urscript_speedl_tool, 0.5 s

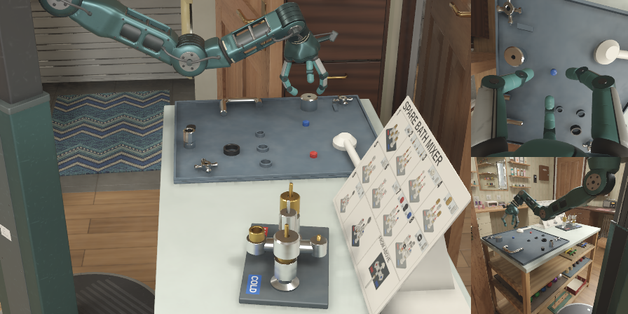R 188 834 1907, 19 98 9, -24 13 -96, 62, tips 0 -39 152, 34 20 153, -34 19 153. Base. Camera 956, 0 48 88, 100 1 0

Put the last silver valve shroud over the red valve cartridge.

speedl(in_tool([-0.037, -0.167, 0.088, -0.04, 0.03, -0.13]), a=5)
rq_move(149)
set_thumb([0.000, 0.000, 0.000])
set_index([0.000, 0.000, 0.000])
set_middle([0.000, 0.000, 0.000])
set_base([0.000, 0.000, 0.000])
